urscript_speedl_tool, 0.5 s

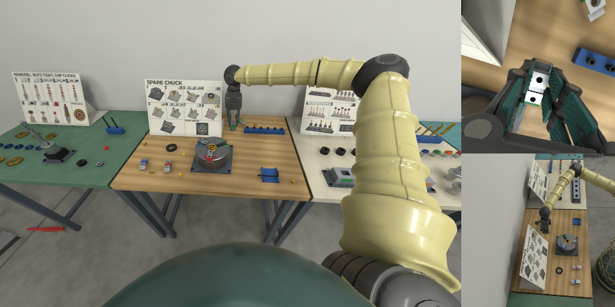R 15 464 713, 1 100 1, 100 -1 -4, 22. Base. Head -15 45. Camera 1425, 0 71 71, 100 0 0

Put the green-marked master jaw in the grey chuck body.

speedl(in_tool([-0.097, 0.001, -0.040, 0.00, 0.00, -1.43]), a=5)
rq_move(232)
set_base([0.000, 0.000, 0.000])
set_head([0.00, 0.00])
